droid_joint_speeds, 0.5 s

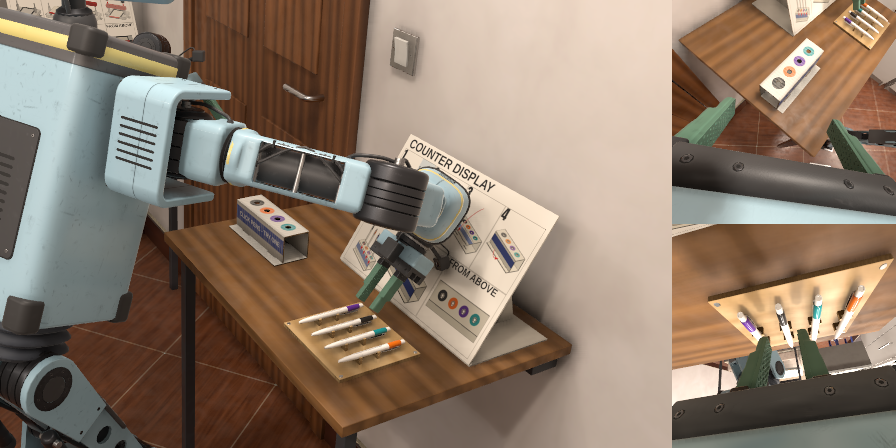R joints 98 80 -101 91 -69 97 -145, 299 -486 61, -56 29 -78, -45 -89 0, 32. L joints 76 28 -44 107 83 -81 -26, 484 30 211, 4 -70 -71, -100 -5 -1, 110. Torso joints 443. Base. Camera -890 -1028 849, 79 42 -44, 50 -86 8

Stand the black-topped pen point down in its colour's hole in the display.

[-0.02, 0.01, 0.00, 0.02, 0.00, -0.02, 0.00, 0.71, 0.00, 0.00, 0.00, 0.00, 0.00, 0.00, 0.00, 0.00, 0.000, 0.000, 0.000, 0.000]
